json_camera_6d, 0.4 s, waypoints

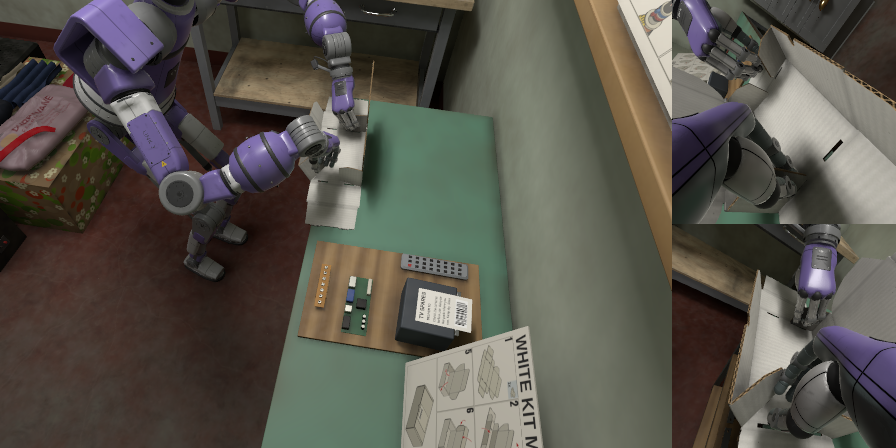R -43 -158 1166, -5 58 81, 44 -72 54, 16, tips 15 32 124, 21 63 126, 4 63 125, -12 62 122. L 39 -294 1305, 34 60 73, 14 -80 59, 0, tips 13 -38 124, 21 -50 125, 3 -49 124, -12 -48 121. Base. Camera 1674, 5 -58 -81
{"right": {"position": [-0.043, -0.158, 1.166], "rotation": [-0.897, -0.384, 0.219, 0.440, -0.720, 0.537], "gripper": 0.016, "thumb": [0.015, 0.032, 0.124], "index": [0.021, 0.063, 0.126], "middle": [0.004, 0.063, 0.125], "ring": [-0.012, 0.062, 0.122]}, "left": {"position": [0.039, -0.294, 1.305], "rotation": [-0.931, 0.098, 0.350, 0.139, -0.796, 0.590], "gripper": 0.000, "thumb": [0.013, -0.038, 0.124], "index": [0.021, -0.050, 0.125], "middle": [0.003, -0.049, 0.124], "ring": [-0.012, -0.048, 0.121]}, "base": [0.000, 0.000, 0.000]}

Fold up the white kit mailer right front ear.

{"right": {"position": [-0.057, -0.169, 1.193], "rotation": [-0.941, -0.301, 0.153, 0.334, -0.760, 0.557], "gripper": 0.015, "thumb": [0.015, 0.032, 0.124], "index": [0.021, 0.062, 0.125], "middle": [0.004, 0.063, 0.125], "ring": [-0.012, 0.062, 0.122]}, "left": {"position": [0.038, -0.291, 1.313], "rotation": [-0.937, 0.087, 0.339, 0.138, -0.799, 0.586], "gripper": 0.000, "thumb": [0.020, -0.075, 0.104], "index": [0.018, -0.027, 0.113], "middle": [0.005, -0.041, 0.120], "ring": [-0.011, -0.043, 0.118]}, "base": [0.000, 0.000, 0.000]}
